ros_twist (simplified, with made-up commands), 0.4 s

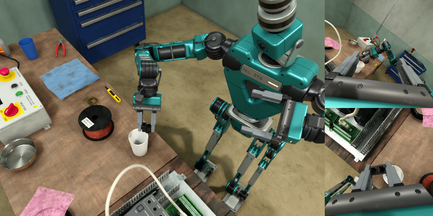R 478 -214 218, 42 32 -85, 61 -80 0, 36. L 371 76 449, 30 -95 -7, -87 -30 38, 94. Camera 836 173 964, -48 -42 -77, -66 75 0

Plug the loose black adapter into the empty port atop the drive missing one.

right_twist: {linear: {x: 0.080, y: 0.175, z: 0.082}, angular: {x: 0.01, y: -0.01, z: -0.71}}
right_gripper: {position: 0.026}
left_twist: {linear: {x: 0.000, y: 0.000, z: 0.000}, angular: {x: 0.00, y: 0.00, z: 0.00}}
left_gripper: {position: 0.094}
